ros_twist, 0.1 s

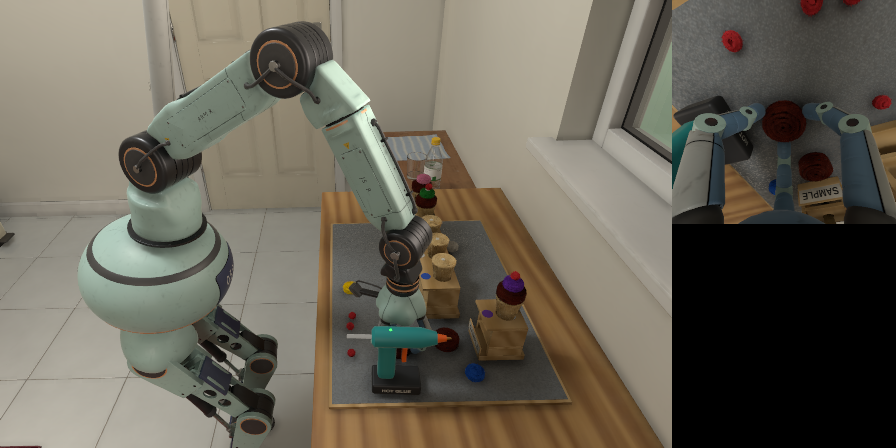R 431 -226 780, -1 0 -100, 80 60 0, 51, tips 0 -33 147, 28 16 147, -29 17 147. Base. Camera 305 -843 1487, 1 83 -56, 100 -3 -3

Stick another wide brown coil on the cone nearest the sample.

twist: {linear: {x: 0.000, y: 0.000, z: 0.000}, angular: {x: 0.00, y: 0.00, z: 0.00}}
gripper: {position: 0.034}
thumb: {thumb_x: 0.000, thumb_y: 0.030, thumb_z: -0.019}
index: {index_x: -0.050, index_y: -0.030, index_z: -0.019}
middle: {middle_x: 0.040, middle_y: -0.030, middle_z: -0.019}
cmd_vel: {linear: {x: 0.000, y: 0.000}, angular: {z: 0.00}}
